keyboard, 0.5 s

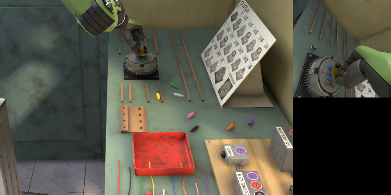R -15 702 1500, 38 91 -13, 40 -3 92, 1, tips 16 35 124, 16 57 125, 7 45 63, -10 43 56. Base. Camera 814, 2 53 85, 100 -3 0

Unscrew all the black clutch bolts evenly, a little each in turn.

> a1 f1 z6 thumb 0 -9 1 index -2 10 1
